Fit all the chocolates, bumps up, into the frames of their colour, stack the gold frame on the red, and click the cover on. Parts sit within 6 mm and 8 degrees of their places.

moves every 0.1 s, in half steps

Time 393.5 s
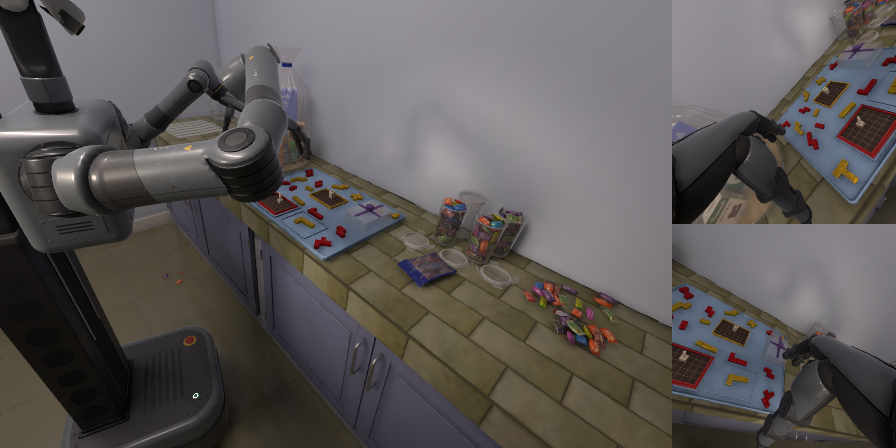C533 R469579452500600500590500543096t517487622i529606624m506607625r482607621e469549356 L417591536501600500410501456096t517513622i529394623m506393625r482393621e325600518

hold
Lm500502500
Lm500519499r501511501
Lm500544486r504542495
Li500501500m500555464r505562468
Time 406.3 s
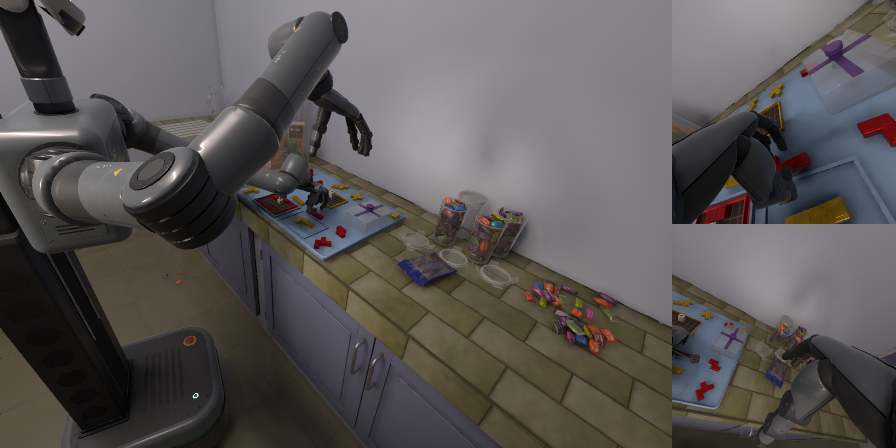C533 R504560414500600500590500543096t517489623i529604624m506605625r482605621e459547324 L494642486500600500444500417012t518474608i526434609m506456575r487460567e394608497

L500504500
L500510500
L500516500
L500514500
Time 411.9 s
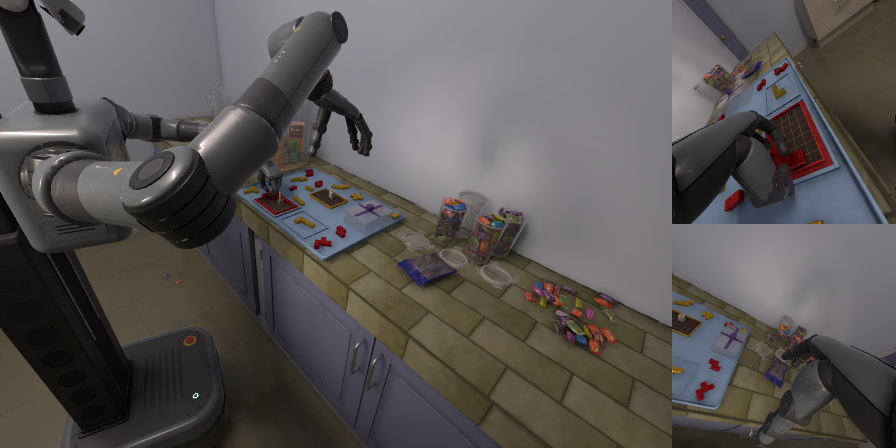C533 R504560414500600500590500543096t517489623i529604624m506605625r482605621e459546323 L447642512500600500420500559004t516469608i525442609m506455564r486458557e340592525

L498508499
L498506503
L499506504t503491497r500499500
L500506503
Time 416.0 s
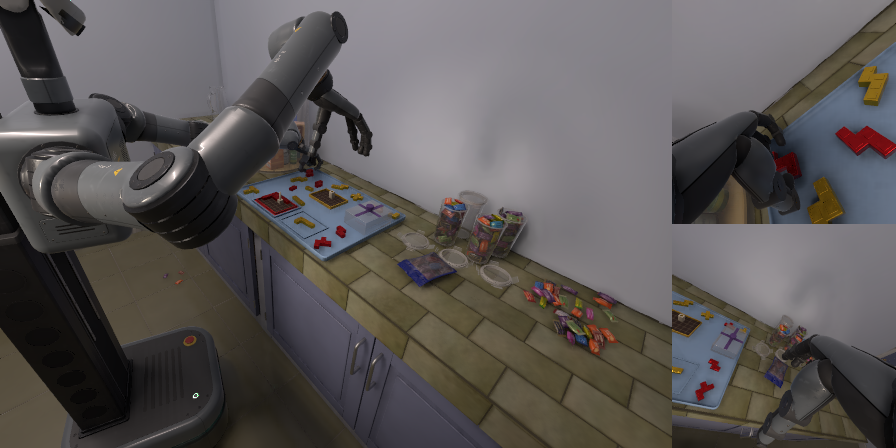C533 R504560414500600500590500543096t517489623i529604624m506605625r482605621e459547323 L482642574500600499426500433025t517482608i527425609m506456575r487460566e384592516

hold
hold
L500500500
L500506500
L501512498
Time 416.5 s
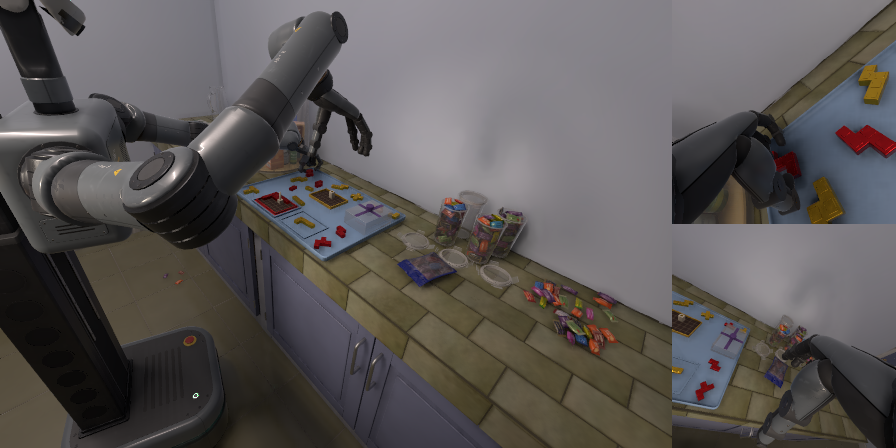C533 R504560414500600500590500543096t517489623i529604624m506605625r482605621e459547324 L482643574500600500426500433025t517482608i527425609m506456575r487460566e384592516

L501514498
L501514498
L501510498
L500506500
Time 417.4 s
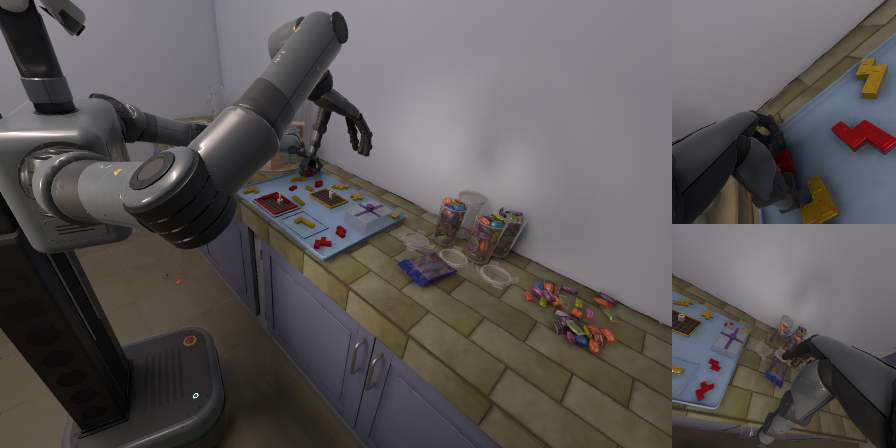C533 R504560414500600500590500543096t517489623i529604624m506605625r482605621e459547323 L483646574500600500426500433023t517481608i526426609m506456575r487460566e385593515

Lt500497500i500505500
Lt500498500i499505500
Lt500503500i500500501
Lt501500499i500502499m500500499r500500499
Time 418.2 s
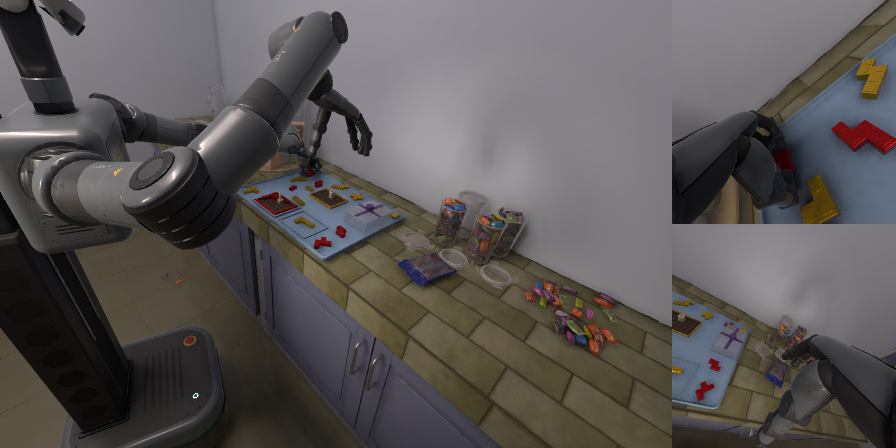C533 R504560414500600500590500543096t517489623i529604624m506605625r482605621e459547323 L483646574500600500426500433017t518477607i526432608m506456572r487460563e385593515

Lr500499498
Li499505498m500500498
Lt501496499i500506498m500500498r500499498
hold
L498500499t501495499i500507498m500500497r500499498
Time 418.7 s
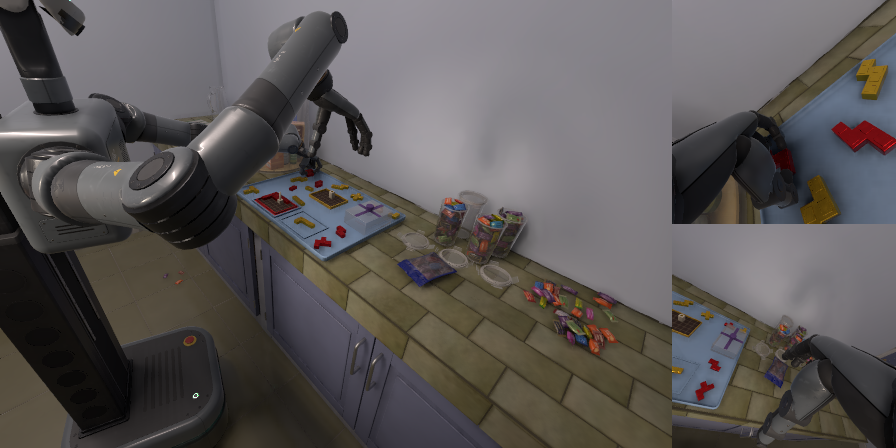C533 R504560414500600500590500543096t517489623i529604624m506605625r482605621e459547323 L483646574500600500426500433016t517477608i526432609m506456568r487459561e385593515

L498484499
L498464496500504500500t501493498i499509497m500500497r500499497
L488450479500512500500
L475450457500524500500e435494535
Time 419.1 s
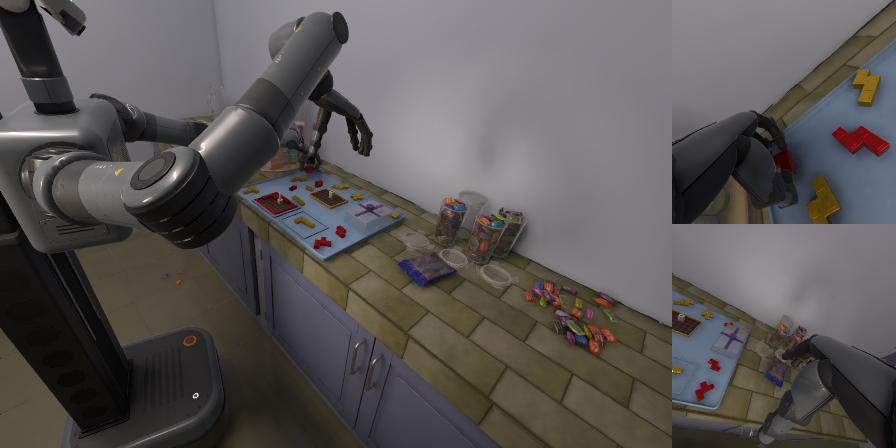C533 R504560414500600500590500543096t517489623i529604624m506605625r482605621e459547323 L482641573500600500425500434016t517477608i526432609m506456565r487458558e381592518

L459460433500538500500t501492497m500499499r500500499
L448474412499550502500
L441486400497558500500
L439492396497560500500
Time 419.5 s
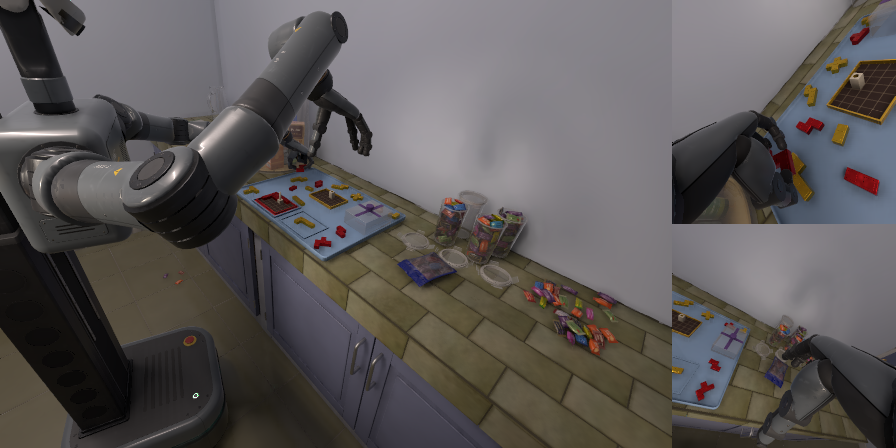C533 R504560414500600500590500543096t517489623i529604624m506605625r482605621e459547324 L471633555500600501406501466017t517477608i526432609m506455564r486457557e360592524

L439496396497560500500
L441500395497560500500
L441500395497560500500
L439500396499560502500
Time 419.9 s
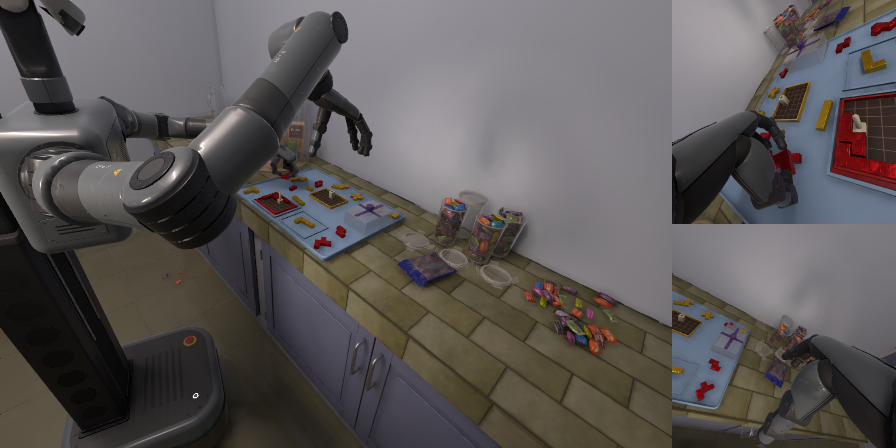C533 R504560414500600500590500543096t517489623i529604624m506605625r482605621e459547324 L459633535501600501400501504016t517477608i526432609m506455564r486457557e344589526

L438500395498560503500
L441504398496560502500
L447512410497554500500
L457522424497544500500e481494499
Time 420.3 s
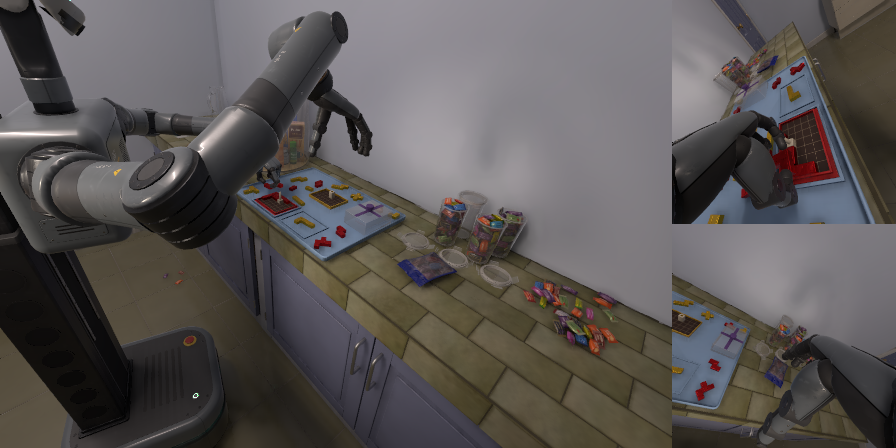C533 R504560414500600500590500543096t517489623i529604624m506605625r482605621e459547324 L445634511500600501414500551016t517477608i526432609m506455564r486457557e336587526

L471530452499528502500e491500499
L485532477499514502500
L494520491
hold
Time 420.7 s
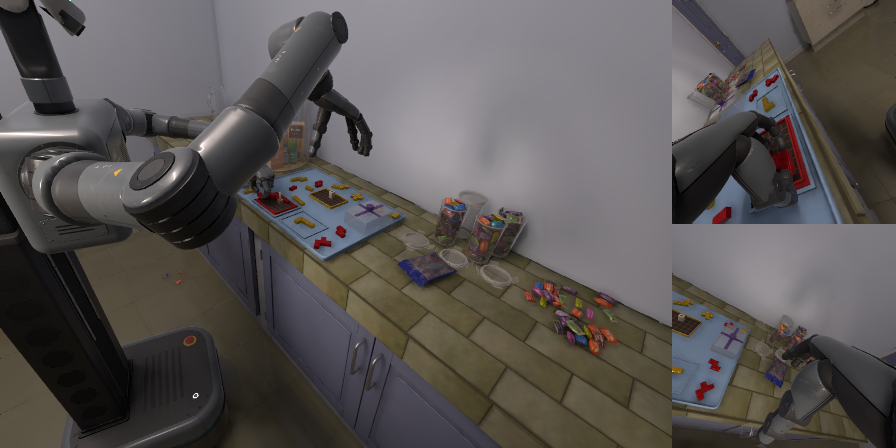C533 R504560414500600500590500543096t517489623i529604624m506605625r482605621e459547324 L441639504500600500422500562016t517477608i526432609m506455564r486457557e334587526

L500500500
hold
hold
L501504498
L501508498500498500500
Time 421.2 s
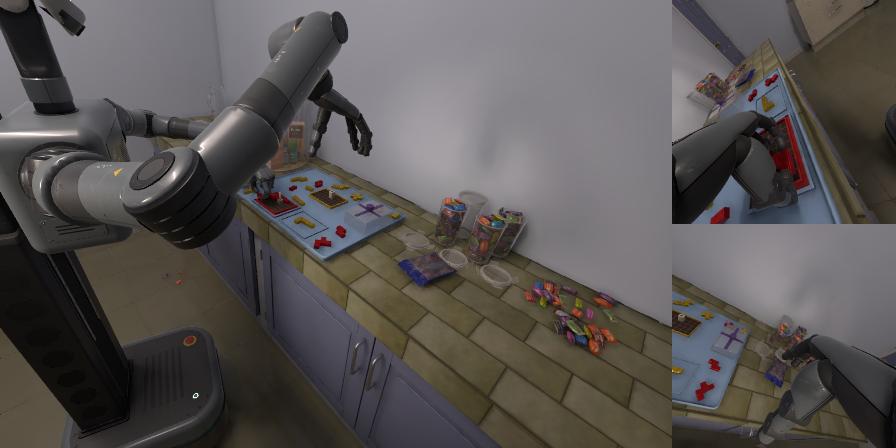C533 R504560414500600500590500543096t517489623i529604624m506605625r482605621e459547324 L441640503500600500421500562016t517477608i526432609m506455564r486457557e334588526

L500508500
L500508500
L503508502
L504506505
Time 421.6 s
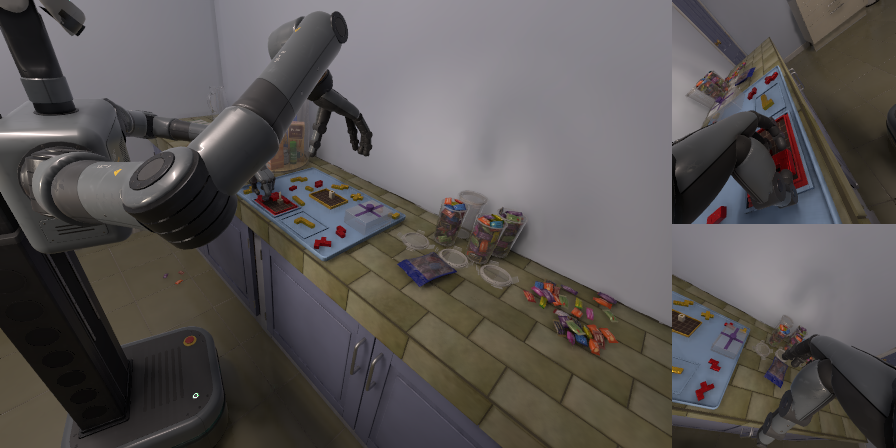C533 R504560414500600500590500543096t517489623i529604624m506605625r482605621e459547324 L441642504500600500421500561016t517477608i526432609m506455564r486457557e335589525

L504506505
L502506501
L497506500
L495506504
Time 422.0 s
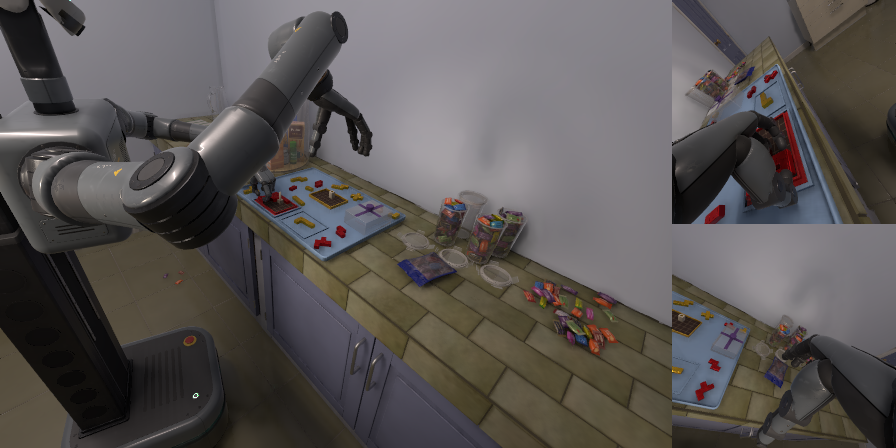C533 R504560414500600500590500543096t517489623i529604624m506605625r482605621e459547324 L441643504500600500421500561016t517477608i526432609m506455564r486457557e335589525

L495506504
L497506500
hold
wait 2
Lt501496499i499505498
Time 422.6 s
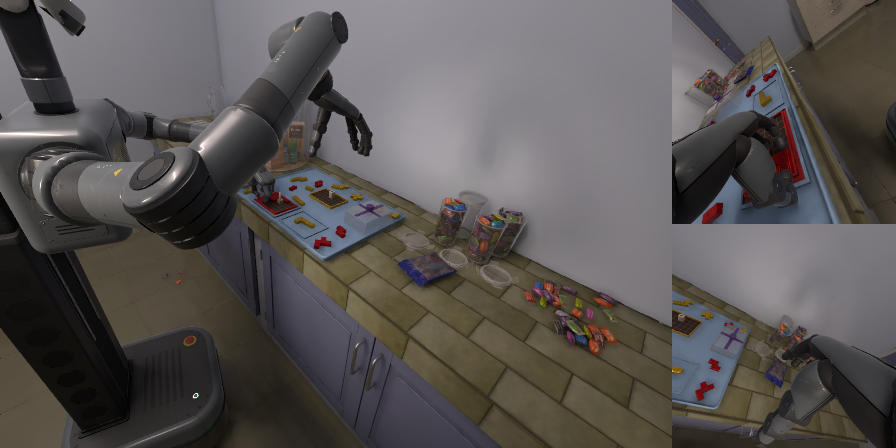C533 R504560414500600500590500543096t517489623i529604624m506605625r482605621e459547324 L441644505500600500421500561016t517477608i526432609m506455564r486457557e334590525

Lt500501500i500501500
Li500499500
Lt500502500i500498500
Lt500503500i500497500
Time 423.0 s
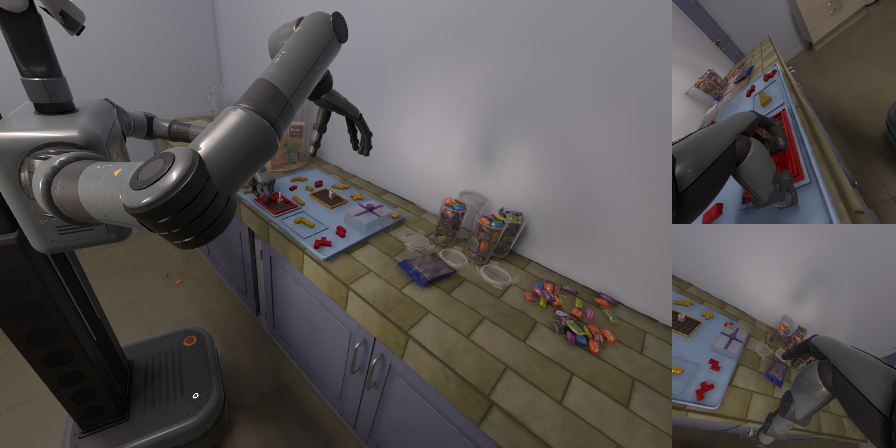C533 R504560414500600500590500543096t517489623i529604624m506605625r482605621e459547324 L441644505500600500421500561018t516478608i526431609m506455564r486457557e334590525

Li500495500m500501505r500501504
Lm500502507r500502506
Lm500501507r500502507
Lt501500500m500500506r500501505
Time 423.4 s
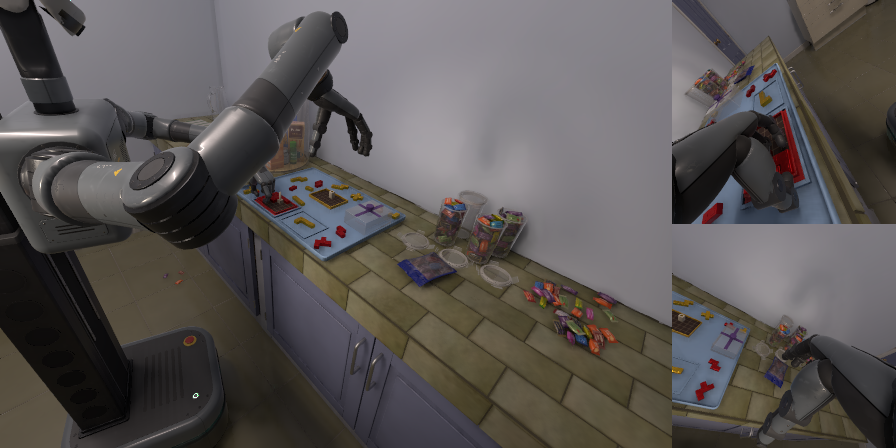C533 R504560414500600500590500543096t517489623i529604624m506605625r482605621e459547324 L441644505500600500421500561022t516480608i526427610m506457570r487459562e334590525

Lr500500504
L500490500i500501499
L502470501
L510456510500492500500m500500501
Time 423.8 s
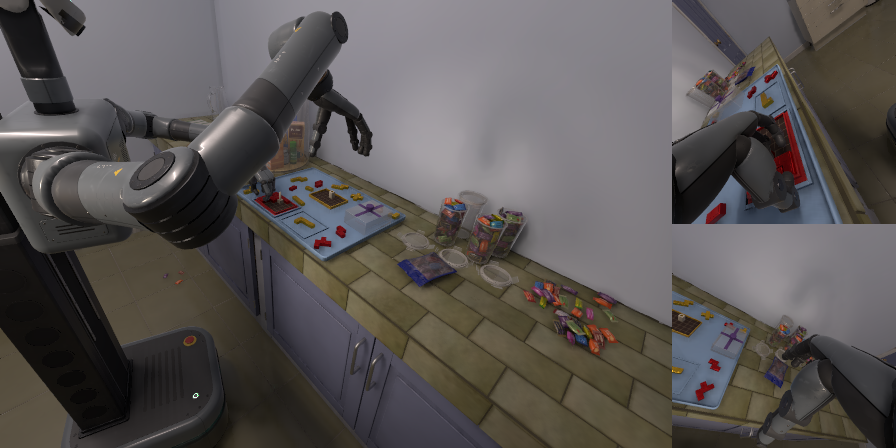C533 R504560414500600500590500543096t517489623i529604624m506605625r482605621e459547324 L441641505500600500421500561022t517480608i526427609m506457574r487460566e334588525

L525452523500478500500
L542456541500462500500t500502499i500498500
L560468561500446500500
L573482570501436498500t500502500i500498500
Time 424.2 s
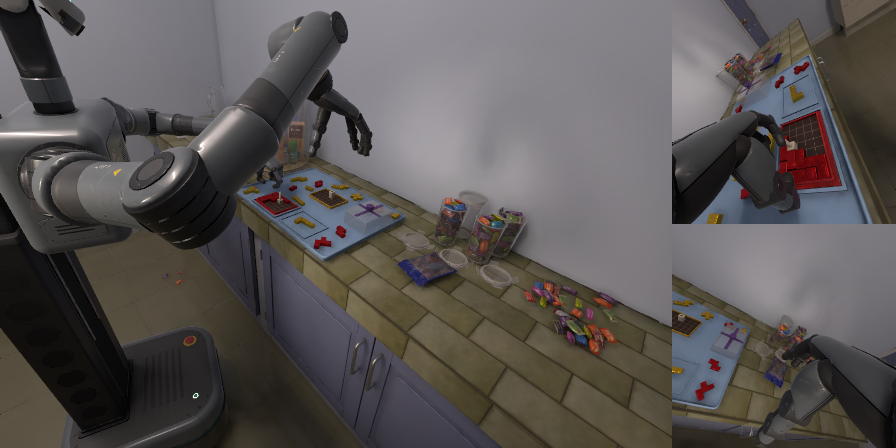C533 R504560414500600500590500543096t517489623i529604624m506605625r482605621e459547324 L449632513499600500407500537024t517482607i526426609m506457575r487459567e339587527

L576492575501430498500
L578496577501430498500
L578500577503430500500
L579502575503430500500
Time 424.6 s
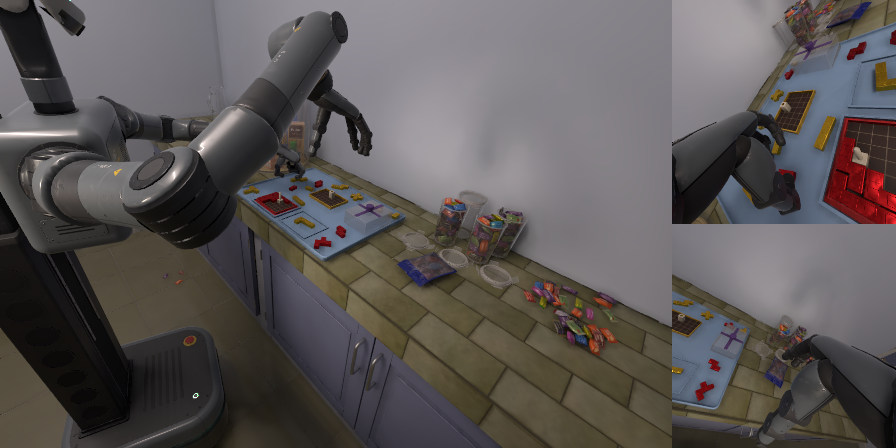C533 R504560414500600500590500543096t517489623i529604624m506605625r482605621e459547324 L467631530499600499401499486025t517482608i527425609m506457575r487459567e353592525

L579502575503430500500
L580506578503428500500
L578512577504428498500
L569522568504438498500
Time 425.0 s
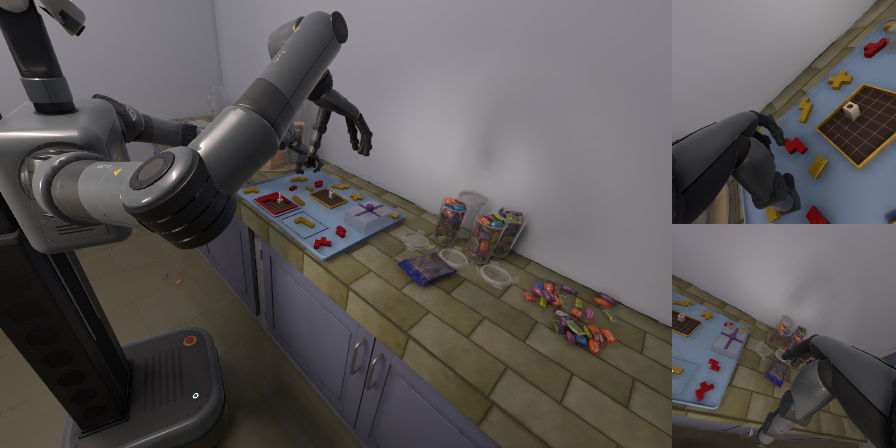C533 R504560414500600500590500543096t517489623i529604624m506605625r482605621e459547324 L484632547500600498423499437025t517482608i527425609m506457575r487459567e375595519

L557536554504450501500
L537542537504464501500
L517542517504482498500
L505532506503494500500
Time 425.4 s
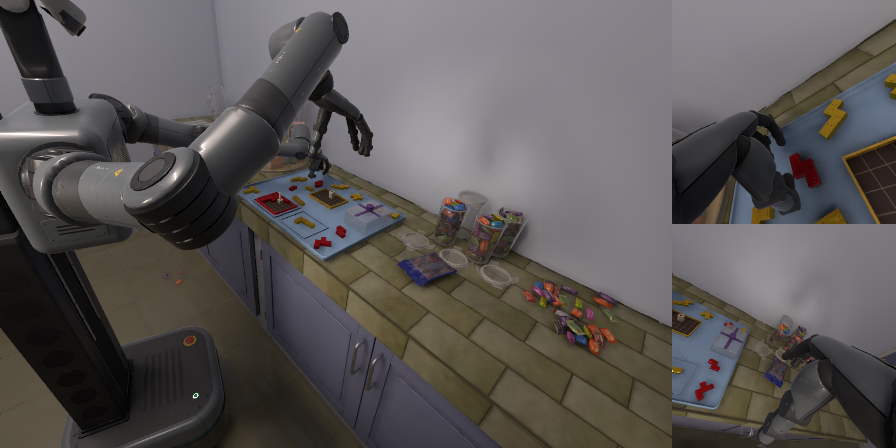C533 R504560414500600500590500543096t517489623i529604624m506605625r482605621e459547323 L493639555500600499442499419025t517482608i527425609m506457575r487459567e390594511

hold
L500502500
hold
hold
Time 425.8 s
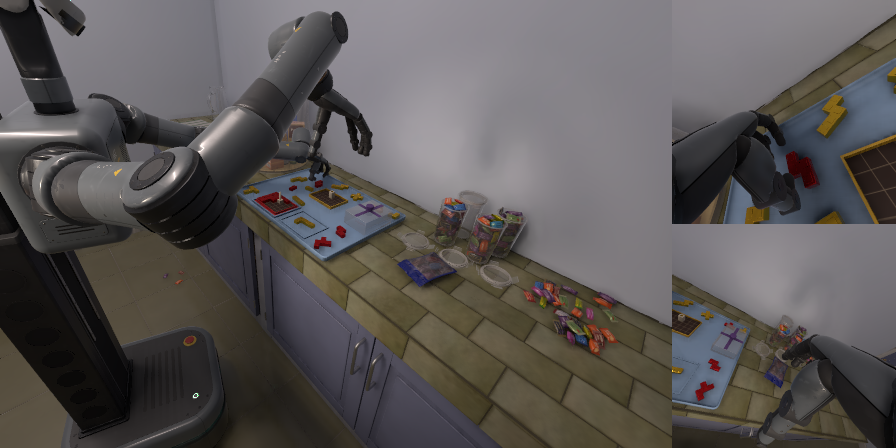C533 R504560414500600500590500543096t517489623i529604624m506605625r482605621e459547324 L493642555500600500443500418025t517482608i527425609m506457575r487459567e391595510

L500506500
L498512499
L500516497
L501514498
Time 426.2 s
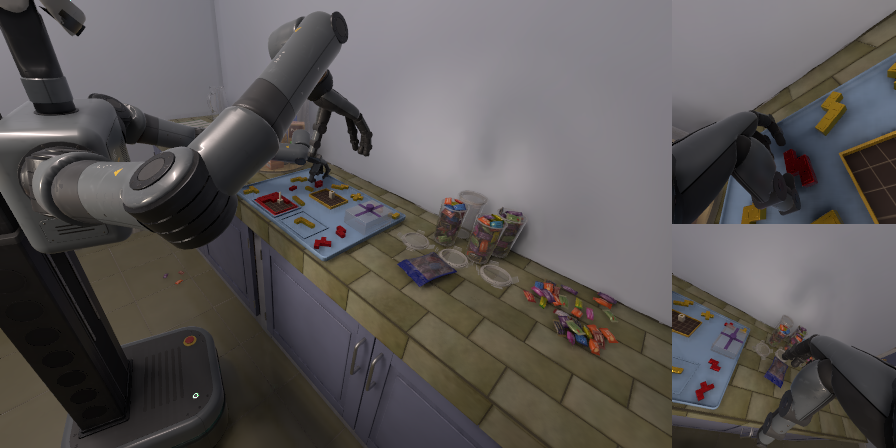C533 R504560414500600500590500543096t517489623i529604624m506605625r482605621e459547324 L493645555500600500443500418025t517482608i527425609m506457575r487459567e391596509

L500510500
L500506500
hold
hold
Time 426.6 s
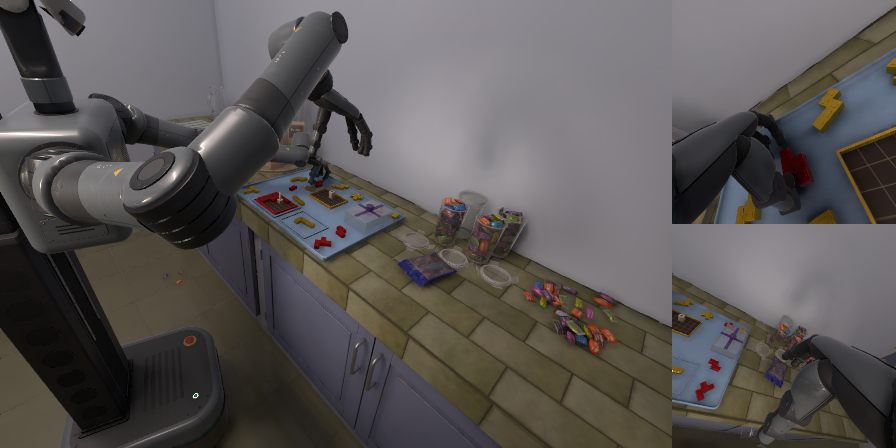C533 R504560414500600500590500543096t517489623i529604624m506605625r482605621e459547324 L493646555500600500443500418025t517482608i527425609m506457575r487459567e391596509

Lt500497500i500502500
Lt500495500i500505500
hold
Lt500497500i500505500
Lt500498500i500505500
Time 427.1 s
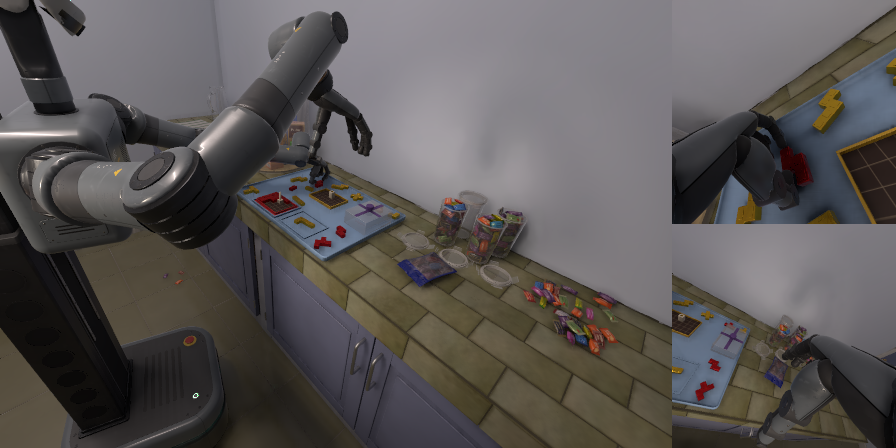C533 R504560414500600500590500543096t517489623i529604624m506605625r482605621e459547324 L493646555500600500443500418018t517478608i526430609m506457575r487459567e391596509

Lt500502500i500500501
Lt500500499i500502499m500500499r500500499
Lt500498499m500500497r500500497
Lt501496499i500504498
Li500504499m500500497r500500497
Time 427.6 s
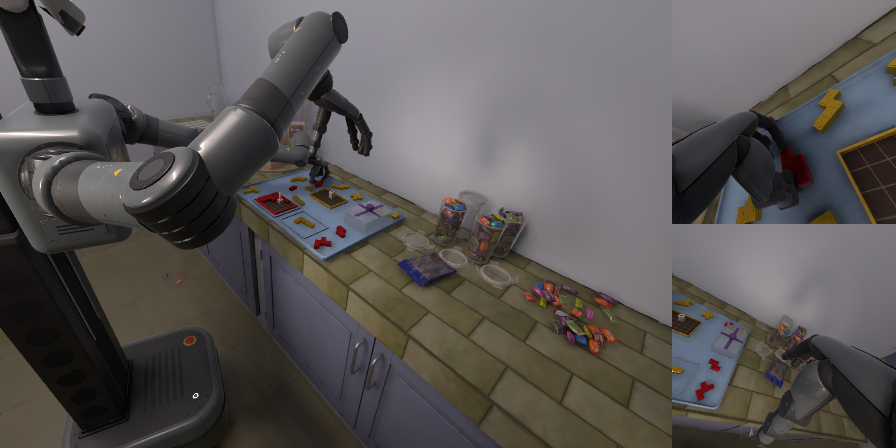C533 R504560414500600500590500543096t517489623i529604624m506605625r482605621e459547324 L493646555500600500443500418017t517478607i526432609m506456573r487459565e391596509

Lt500497499m500500497
Lr500499498
hold
Li500505499m500500499
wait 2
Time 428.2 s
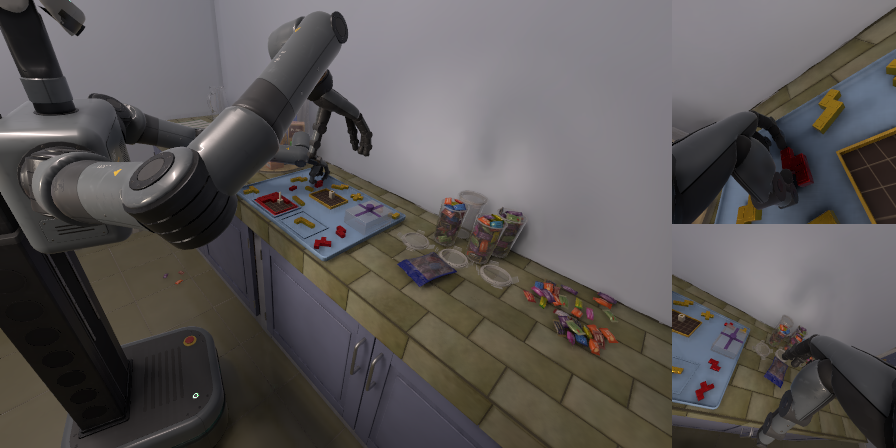C533 R504560414500600500590500543096t517489623i529604624m506605625r482605621e459547324 L493646555500600500443500418016t517477607i526432609m506456569r487458562e391596509

hold
L500498500
L500482500t501496499i500506498m500499498r500500498
L498460499t501494498i500508497e491484516
L498440493498506499500
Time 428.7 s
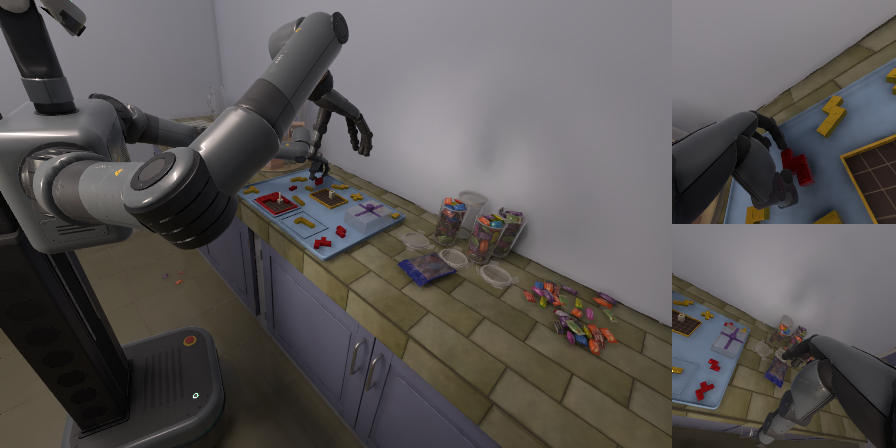C533 R504560414500600500590500543096t517489623i529604624m506605625r482605621e459547324 L493640555500600500443500418016t517477608i526432609m506455567r487458560e391595510

L495430486498512499500t501493498i499509497m500500498r500499498
L488442469500526500500
L479462450500542500500t501492497i499509496m500500497r500499498
L472482433499556502500
